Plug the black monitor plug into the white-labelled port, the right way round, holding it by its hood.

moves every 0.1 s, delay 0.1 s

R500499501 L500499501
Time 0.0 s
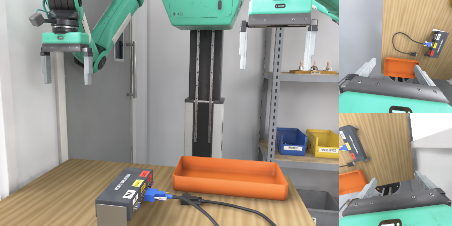C510 R430516449500600499403500524110e425496536 L550504401500600500403500525110e623463458

R500500501 L500500501
R500504501e500504498 L500504502e498505499
R500510501e500510498 L501510502e498511499
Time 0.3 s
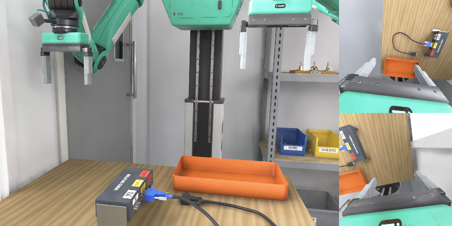C510 R430516449500600499403500524110e425496536 L550504401500600500403500525110e623463458

R500514501e500515497 L501515501e498516499
R501518501e501519498 L500518500e497519499
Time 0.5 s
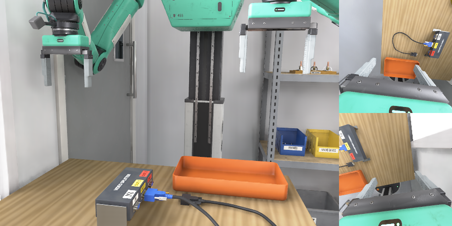C510 R430518449500600499403500524110e425498536 L550507401500600500403500525110e623465458

R501523501e501521499 L500522501e497522499
R500527501e501522500 L500526502e498523500
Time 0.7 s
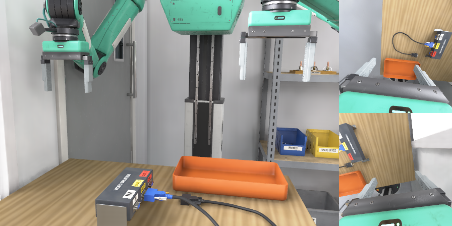C510 R431522449500600499403500524110e425503536 L550511401500600500403500525110e623469458

R500523502e501521499 L500524502e498522500
R500520502e501520498 L501520501e498521499
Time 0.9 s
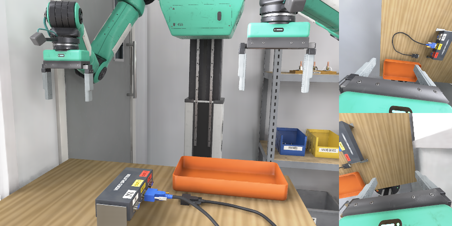C510 R431528449500600499403500524110e425507536 L550517401500600500403500525110e623474459

R500519501e500520498 L501518501e497520499
R500520501e500520498 L500520501e498521499
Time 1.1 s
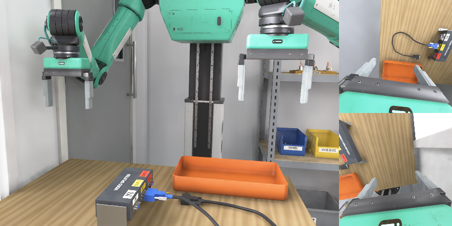C510 R430533449500600499403500524110e425512536 L550521401500600500403500525110e623479459

R500521501e500520498 L500521501e497521499
R500520501e500520498 L500520501e498521499
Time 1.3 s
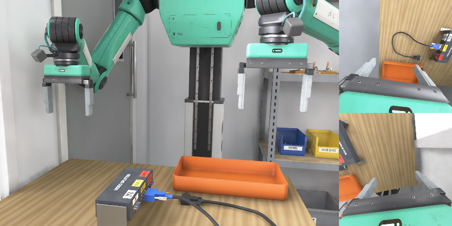C510 R430537449500600499403500524110e425516536 L550526401500600500403500525110e623483459

R500520501e501520498 L500520501e498521499
R501518501e501520498 L500519501e498520499
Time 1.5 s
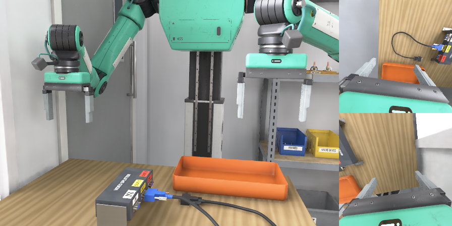C510 R430542449500600499403500524110e425521536 L550531401500600500403500525110e623488459

R501518501e500519497 L500518501e498520499
R500519501e500520498 L501518501e498520499
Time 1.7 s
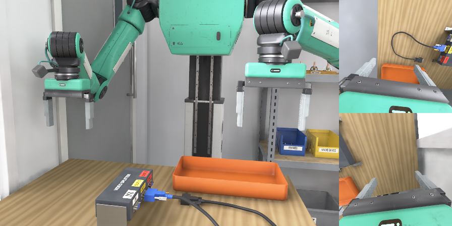C510 R430546449500600499403500524110e425525536 L550535401500600500403500525110e623492459

R500521501e500520498 L500520501e498521499
R500521501e501521498 L500520501e498521499
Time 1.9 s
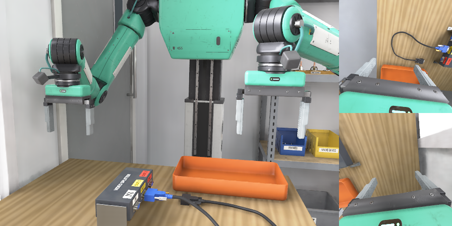C510 R431549449500600499403500524110e425530536 L550538401500600500403500525110e623496459

R500519501e500521498 L500520502e498521499
R500520501e500521498 L501520501e498522499
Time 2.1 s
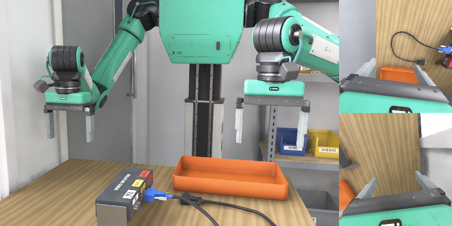C510 R430555449500600499403500524110e425534536 L550544401500600500403500525110e623501459

R500520501e500521498 L501520501e498522499
R500521501e501521498 L500521501e498522499
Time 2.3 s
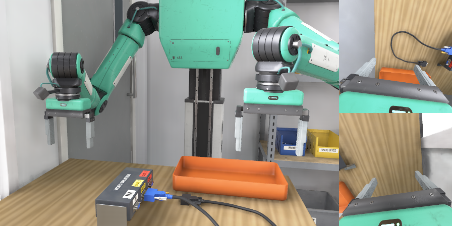C510 R430560449500600499403500524110e425539536 L550548401500600500403500525110e623506459

R501521501e501521498 L500521501e498521499
R501520501e500521498 L500520501e498521499
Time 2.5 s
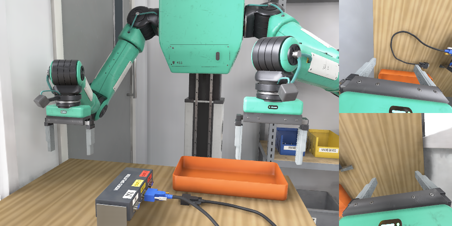C510 R430564449500600499403500524110e425544536 L550553401500600500403500525110e623510459

R500517501e500520497 L500517501e498521499
R500513501e500518496 L500513501e498518498
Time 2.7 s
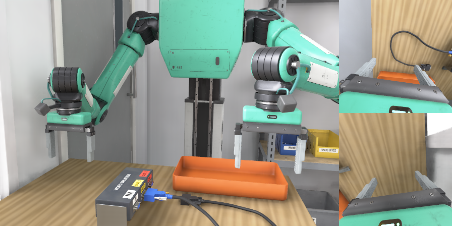C510 R431569449500600499403500524110e425548536 L550558401500600500403500525110e623515458

R500508501e500512497 L500508501e498511498
Le498505499
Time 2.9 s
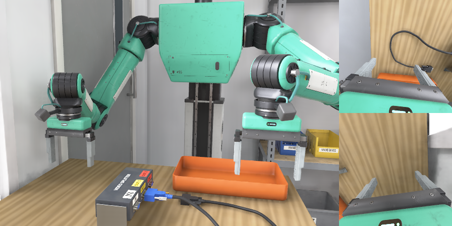C510 R430572449500600499403500524110e425553536 L550560401500600500403500525110e623519458

hold
hold
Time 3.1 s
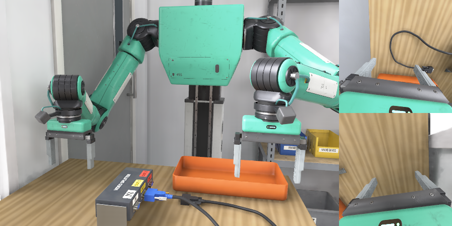C510 R430573449500600499403500524110e425554536 L550562401500600500403500525110e623520458

hold
L498500502500502500500
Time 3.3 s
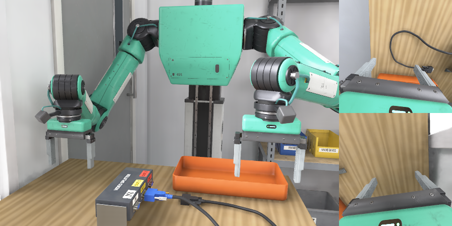C510 R430573449500600499403500524110e425554536 L550562401500600500403500525110e623520458

L496499504499505501495
L492499506499508502500
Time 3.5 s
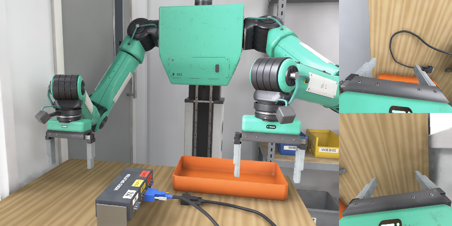C510 R430573449500600499403500524110e425554536 L550562401500600500403500526110e623520458

L490499507499511502495
L487499508498515502500
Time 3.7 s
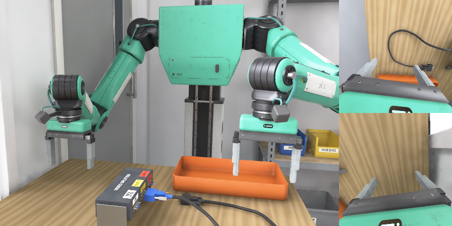C510 R430573449500600499403500524110e425554536 L549562402499600500404499530105e623520458

L484499509498517503495
L483499510498518503500
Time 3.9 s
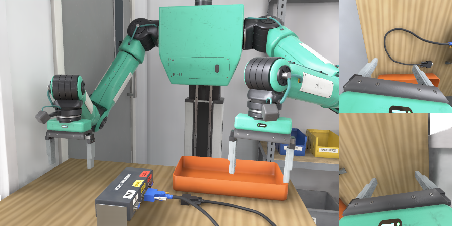C510 R430573449500600499403500524110e425554536 L546562403498600499408498538101e623521458

L483499511498518503495
L483498511498518503500
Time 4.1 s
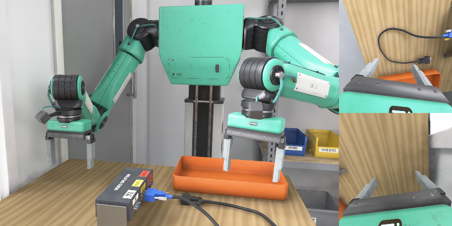C510 R430573449500600499403500524110e425554536 L542562405495600498415497553096e622521458

L483498511498518503496
L483498510498518503500
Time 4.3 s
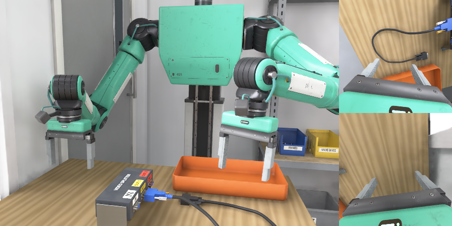C510 R430573449500600499403500524110e425554536 L538561408492600497424496564091e621521458

L483499510498518503495
L483499511498518503500
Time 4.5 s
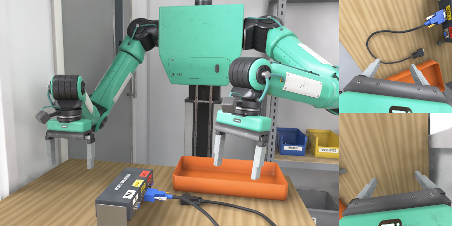C510 R430573449500600499403500524110e425554536 L535561410489599497433495574087e620521458

L483499511498518503495
L483498510498519503500
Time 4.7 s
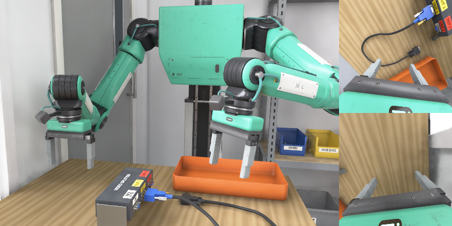C510 R430573449500600499403500524110e425554536 L531561412487599497444495583082e619522458

L483498510498519503496
L483498511498518504500
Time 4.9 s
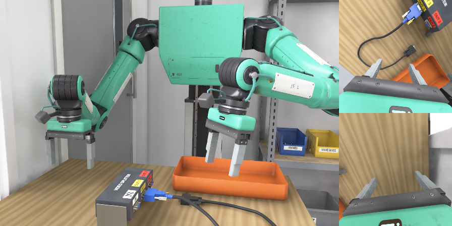C510 R430573449500600499403500524110e425554536 L527561414484599498456495590077e618522457

L483498511498518504495
L483498511498518503500
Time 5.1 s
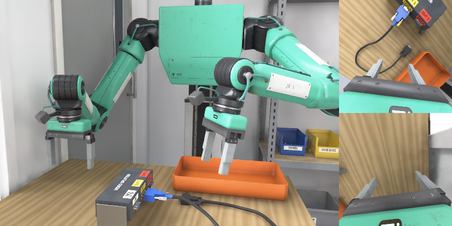C510 R430573449500600499403500524110e425554536 L523561416482598499469495595073e617522457

L483499511497518503496e492497496
L483502511497518503500
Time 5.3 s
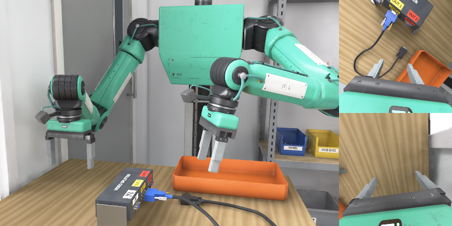C510 R430573449500600499403500524110e425554536 L520561418479598500483496598068e615522457

L484506511498517503497
L486514510499514503500
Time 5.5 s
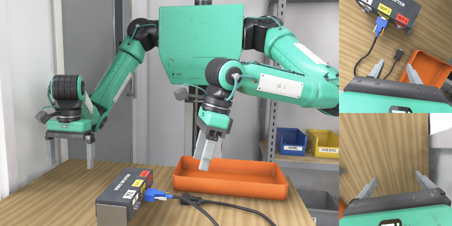C510 R430573449500600499403500524110e425554536 L517561420478597500493498600064e614521456

L489521509499511502500
L492520507499508501500
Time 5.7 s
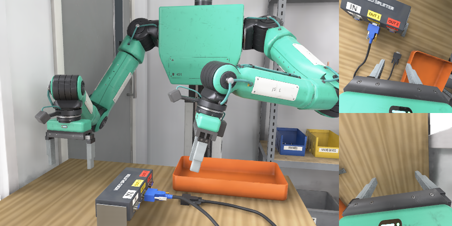C510 R430573449500600499403500524110e425554536 L513564423475597503507499600061e612522456

L494513505499505501500
L497507503
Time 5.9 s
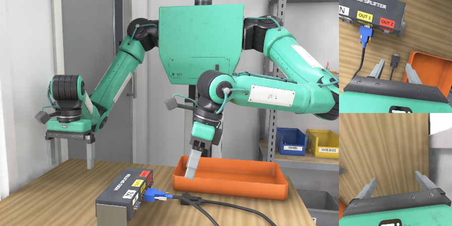C510 R430573449500600499403500524110e425554536 L511569424475597504514500599061e611524457

L500502501500501500500
hold
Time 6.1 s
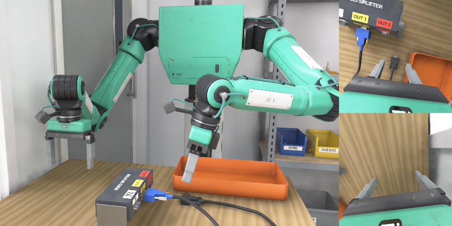C510 R430573449500600499403500524110e425554536 L510570425474597504516500599061e611525458

hold
hold
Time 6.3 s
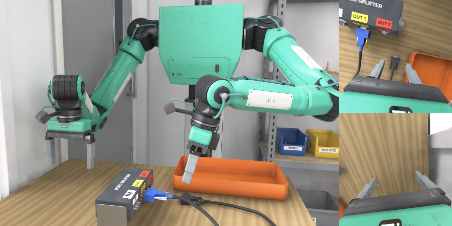C510 R430573449500600499403500524110e425554536 L510570425475597504516500599061e610525457

hold
L501498502
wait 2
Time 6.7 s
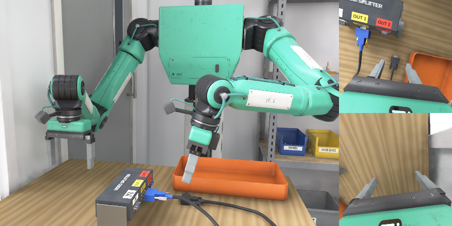C510 R430573449500600499403500524110e425554536 L510570425475597504516500599061e611525457

L501499501
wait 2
L501505501500500500497
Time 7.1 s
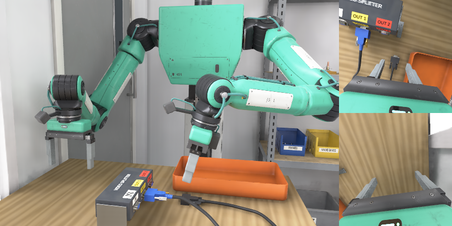C510 R430573449500600499403500524110e425554536 L510570425475597504516500599061e611525457

L501512501500500500495
L501520501500501500500
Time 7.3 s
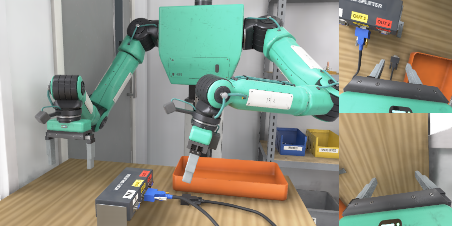C510 R430573449500600499403500524110e425554536 L510571425475597504516500599058e611525458

L501525500500501500496
L502525501
